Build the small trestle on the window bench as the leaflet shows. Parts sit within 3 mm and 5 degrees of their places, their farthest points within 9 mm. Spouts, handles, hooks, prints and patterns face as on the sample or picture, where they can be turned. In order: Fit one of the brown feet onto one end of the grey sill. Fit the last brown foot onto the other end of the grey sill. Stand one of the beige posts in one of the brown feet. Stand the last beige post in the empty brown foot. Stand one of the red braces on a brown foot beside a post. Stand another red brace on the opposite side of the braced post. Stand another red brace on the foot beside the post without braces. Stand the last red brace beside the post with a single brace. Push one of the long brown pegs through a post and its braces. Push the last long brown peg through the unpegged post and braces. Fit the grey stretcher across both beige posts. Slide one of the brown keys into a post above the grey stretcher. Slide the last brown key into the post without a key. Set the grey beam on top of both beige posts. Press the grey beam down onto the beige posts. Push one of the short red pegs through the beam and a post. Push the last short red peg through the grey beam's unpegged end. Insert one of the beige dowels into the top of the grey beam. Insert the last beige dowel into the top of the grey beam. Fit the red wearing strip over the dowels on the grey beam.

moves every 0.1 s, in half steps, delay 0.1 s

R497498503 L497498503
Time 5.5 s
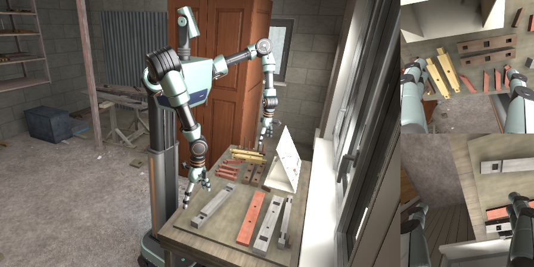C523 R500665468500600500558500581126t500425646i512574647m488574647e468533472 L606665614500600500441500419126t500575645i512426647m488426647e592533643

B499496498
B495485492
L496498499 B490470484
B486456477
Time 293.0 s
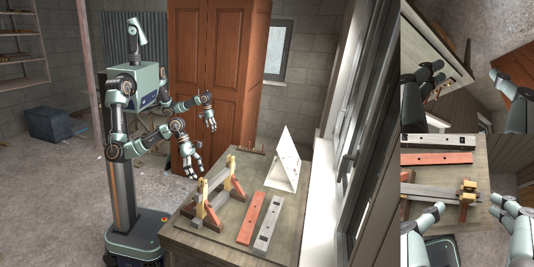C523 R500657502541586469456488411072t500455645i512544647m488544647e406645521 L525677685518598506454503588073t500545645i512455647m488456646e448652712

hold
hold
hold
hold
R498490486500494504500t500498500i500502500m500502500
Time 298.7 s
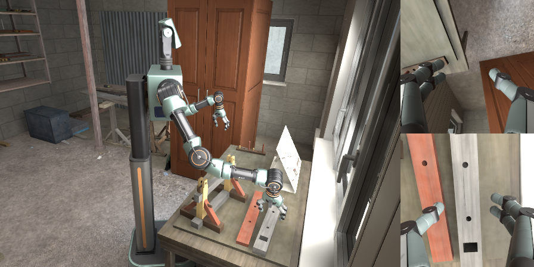C523 R588703488514595528589500454076t500453645i512546647m488546647e504636494 L545677692515598512426503567073t500545645i512455647m488456646e464652692

hold
hold
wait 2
R500498500
hold
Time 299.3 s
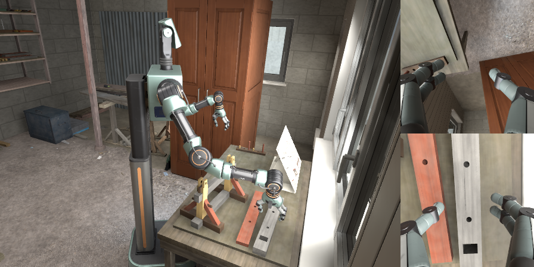C523 R588703488514595527589500454076t500453645i512546647m488546647e504636494 L545677692515598512426503567073t500545645i512455647m488456646e464652692

hold
hold
R500512504
R502530510
R504538513
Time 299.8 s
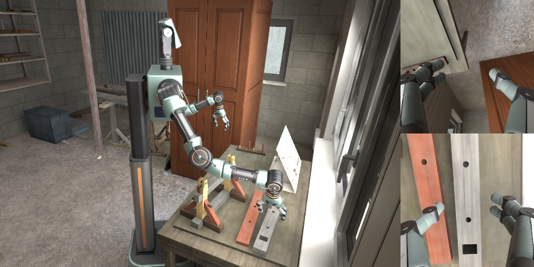C523 R588705488514595527589500454076t500453645i512546647m488546647e505636496 L545677692515598512426503567073t500545645i512455647m488456646e464652692

R504538513
R504532511500502500500
R503526508t500505500i500496500m500496500
R501524507t500506500m500495500
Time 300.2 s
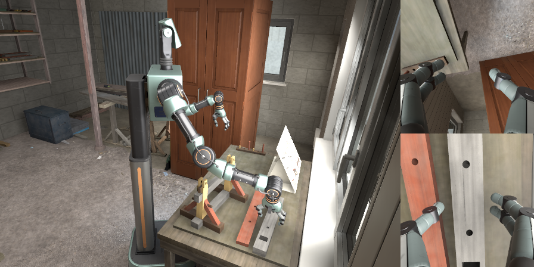C523 R590713490514595528589500454076t500453645i512546647m488546647e509636500 L545677692515598512426503567073t500545645i512455647m488456646e464652692

R500522509i500495500m500495500
R500512504t500505500i500495500m500495500
Rt500505500i500495500m500495500
Rt500505500i500495500m500495500
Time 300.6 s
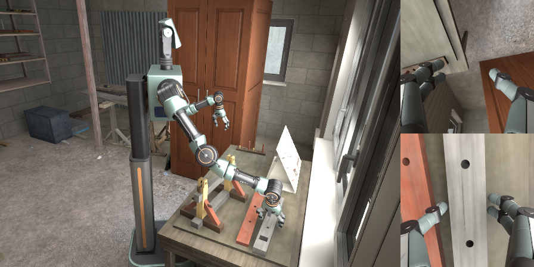C523 R590718492514595527589500454063t500460645i512540647m488540647e511636502 L545677692515598512426503567073t500545645i512455647m488456646e464652692

Rt500505500i500495500m500495500
Rt500505500i500495500m500495500
Rt500504500i500495500m500495500
Rt500501500i500499500m500499500
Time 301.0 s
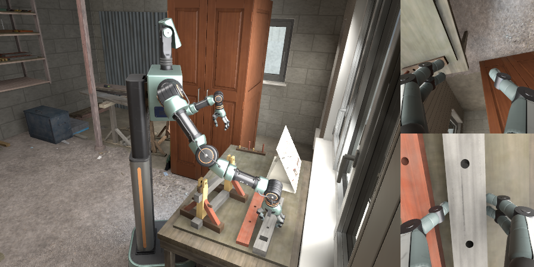C523 R590718492514595527589500454052t500465645i512535647m488535647e511636502 L545677692515598512426503567073t500545645i512455647m488456646e464652692

Rt500512497i500491498m500491498
Rt500525493i500481496m500481496
Rt500533488i500474493m500474493
hold
R499496502t500532489i500473493m500473493
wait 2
R497484501
R497464501
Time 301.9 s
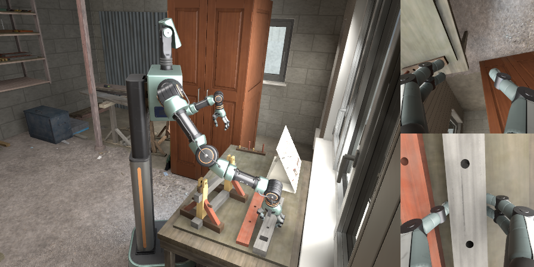C523 R590717492514595527589500454049t500467645i512534647m488534646e510636502 L545677692515598512426503567073t500545645i512455647m488456646e464652692

R498446499
R498432499498498499500
R497420496496494498500
R499408493491488495500
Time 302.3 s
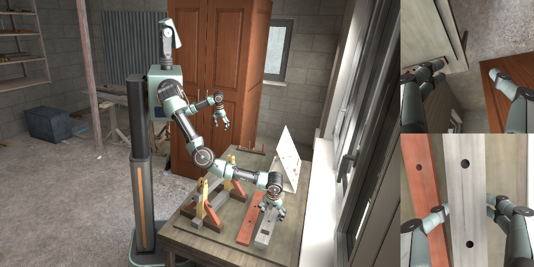C523 R590704491514595526589499455049t500467645i512534647m488534646e505637497 L545677692515598512426503567073t500545645i512455647m488456646e463652692

R499398488488482494500
R499394488485480495500
R500390487483480494500
R500390487484482492500
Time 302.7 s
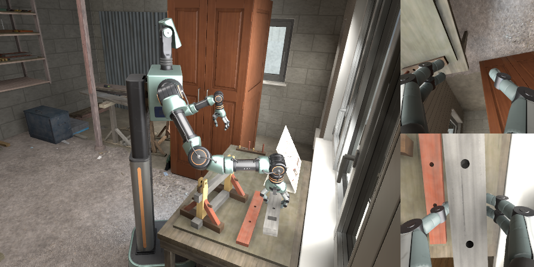C523 R591682488516597517595490469049t500467645i512533647m488534646e503633490 L545677692515598512426503567073t500545645i512455647m488456646e463652692

R498408490488484494500
R499430493491486495500
R498456495494492499500
R498478499
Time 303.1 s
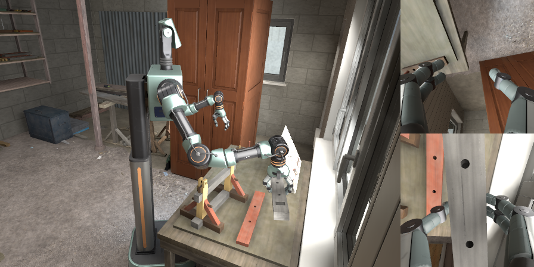C523 R591668486518598511597485479049t500467645i512533647m488534646e503629487 L545677692515598512426503567073t500545645i512455647m488456646e464652692

R499492502500500500500
hold
hold
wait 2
R495494502
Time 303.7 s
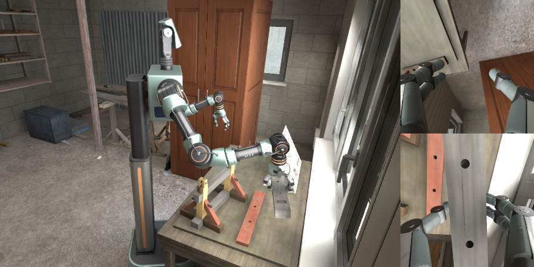C523 R591667486517598511597485479049t500467645i512533647m488534646e504629487 L545677692515598512426503567073t500545645i512455647m488456646e463652692

hold
R496496503
hold
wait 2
B498507494
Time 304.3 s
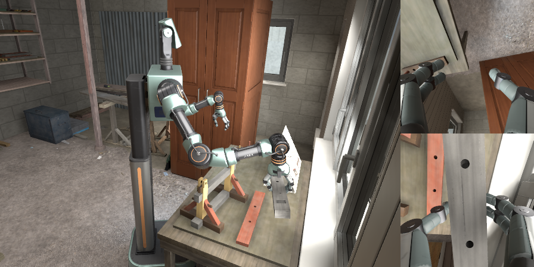C523 R591667486517598511597485479049t500467645i512533647m488534646e503629487 L545677692515598512426503567073t500545645i512455647m488456646e463652692

B496518484
B493531473
B490542464
B488553456
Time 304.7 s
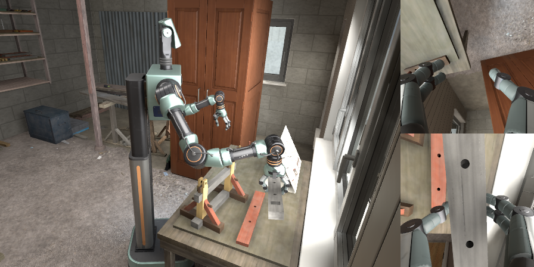C523 R582668486518598511595486473049t500467645i512533647m488534646e491629494 L548677694516598512430503572073t500545645i512455647m488456646e466652702

B488559450
B488561448
B487561447
B488559449
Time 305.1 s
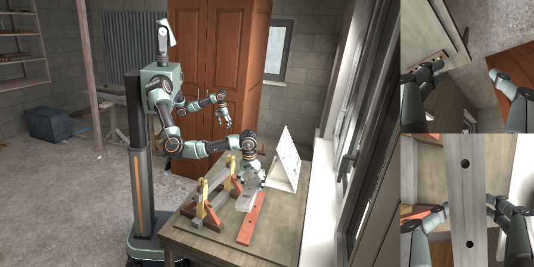C523 R559667492519598508591485461049t500467645i512533647m488534646e474629508 L553677703517598509440503580073t500545645i512455647m488456646e473652718

R498496500 B489553454
B491544461
B492534469
B495522480
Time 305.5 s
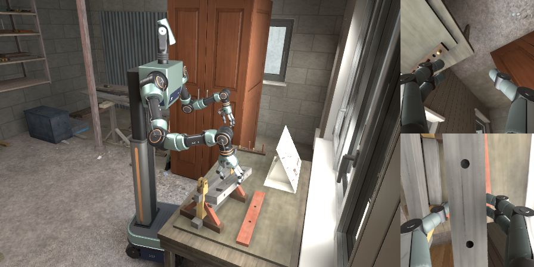C523 R536667501520598505584485448049t500467645i512533647m488534646e452629531 L561677710518598506453504588073t500545645i512455647m488456646e485652737

B497510491
hold
hold
hold
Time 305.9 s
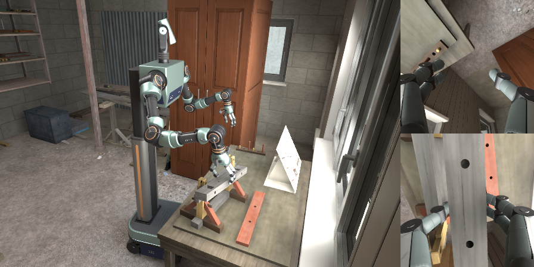C523 R532667502520598504583485446049t500467645i512533647m488534646e450629533 L563677710518598506455503589073t500545645i512455647m488456646e486652739

hold
hold
hold
hold
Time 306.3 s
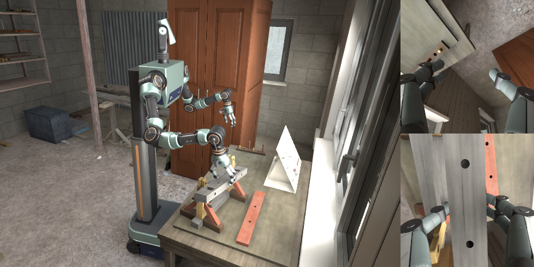C523 R532667502520598504583485446049t500467645i512533647m488534646e450629533 L562677710519598506455503589073t500545645i512455647m488456646e486652739

hold
hold
R498476502
R498452504498498498500
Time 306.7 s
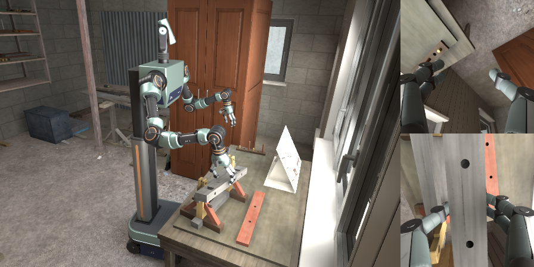C523 R532667502520598505583485446049t500467645i512533647m488534646e450629533 L562677710518598506455503589073t500545645i512455647m488456646e486652739

R497428506496498498500
R495414512498498498500
R494404517500498496500
R493410527504500496500
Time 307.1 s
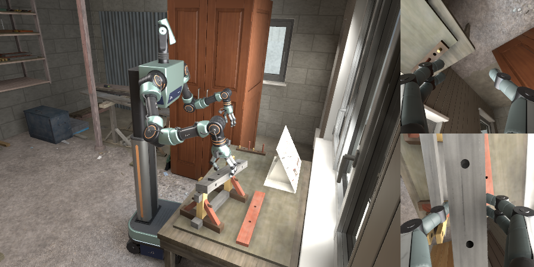C523 R532652503522598503583483447049t500467645i512533647m488534646e450623529 L562677710519598506455503589073t500545645i512455647m488456646e486652739

R490434539510502499500
R487462551516502502500
R484496559520502502500
R479526564522502504500
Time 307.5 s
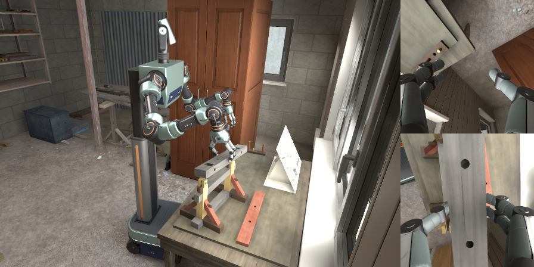C523 R530641512522597512583488445049t500467645i512533647m488534646e449621527 L562677710518598506455503589073t500545645i512455647m488456646e486652739

R478540556519502506500
R481542544516502506500
R489538525510502503500
R493532513
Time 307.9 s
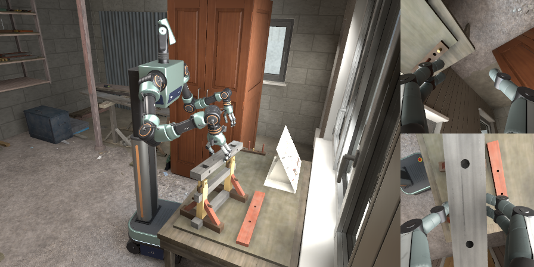C523 R526650523519595523582498443049t500467645i512533647m488534646e444625529 L562677710519598506455503589073t500545645i512455647m488456646e486652739

R495516506502500500500
hold
hold
R498494502
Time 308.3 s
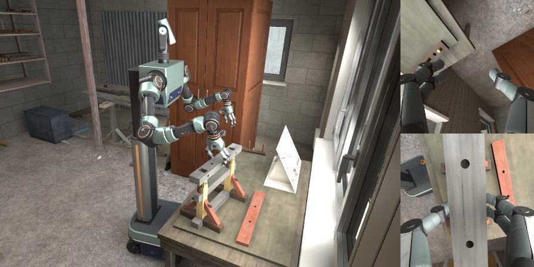C523 R526654523519595525582499443049t500467645i512533647m488534646e443625529 L562677710519598506455503589073t500545645i512455647m488456646e486652739

hold
R498500502
R498506502
R498510504
R498508504
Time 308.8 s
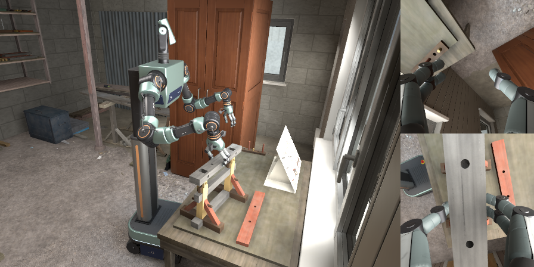C523 R526655523519595525582499443049t500467645i512533647m488534646e443626530 L562677710519598506455503589073t500545645i512455647m488456646e486652739

R498506502
R498504502
R498504502
R498506502
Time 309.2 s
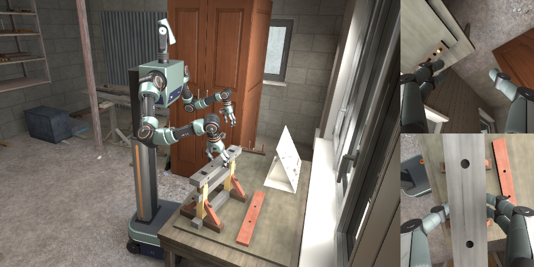C523 R526657524519595525582499443049t500467645i512533647m488534646e443627530 L562677710519598506455503589073t500545645i512455647m488456646e486652739

R498508502
hold
hold
R500510502
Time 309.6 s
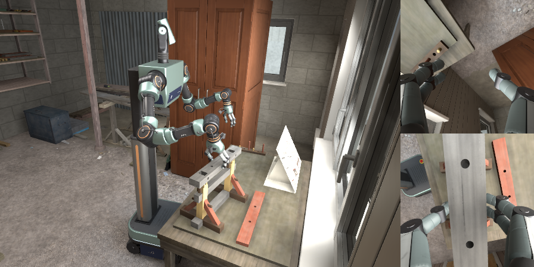C523 R526657524519595525582499443049t500467645i512533647m488534646e443627531 L562677710519598506455503589073t500545645i512455647m488456646e486652739

R498512502
R498514502
R496514500
hold
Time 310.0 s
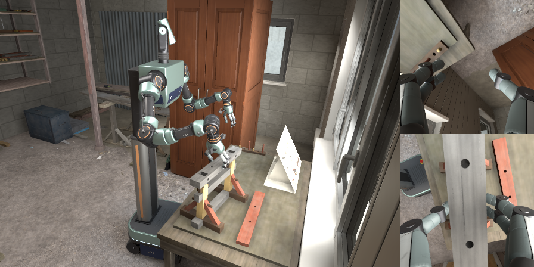C523 R526659524519595525582499443049t500467645i512533647m488534646e442628531 L562677710518598506455503589073t500545645i512455647m488456646e486652739

hold
hold
hold
hold
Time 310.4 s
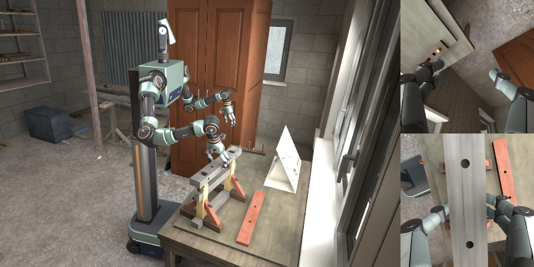C523 R526659524519595525582498443049t500467645i512533647m488534646e442628531 L562677711519598506455503589073t500545645i512455647m488456646e486652739

hold
hold
hold
hold
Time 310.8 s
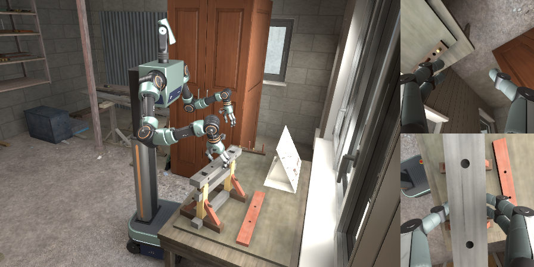C523 R526659524519595525582498443049t500467645i512534647m488534646e442628531 L562677711519598506455503589073t500545645i512455647m488456646e486652739

R496502498t500526492i500478495m500478495
R498498502500500500500t500510498i500492499m500492499
Rt500499500i500501500m500501500
R498498502t500498500i500502500m500502500
Rt500497500i500503500m500503500
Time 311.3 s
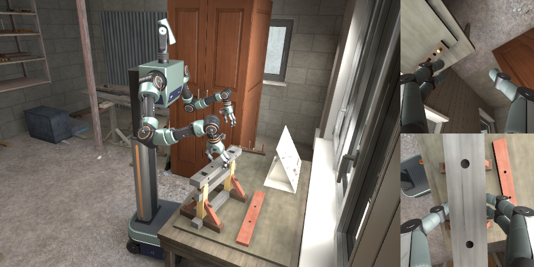C523 R526659524519595525582498443053t500465645i512535647m488535647e442628531 L562677710519598506455503589073t500545645i512455647m488456646e486652739

R498496502t500497500i500504500m500504500
R494480497t500491500i500508500m500509500
R491462491m500507500
R491454491
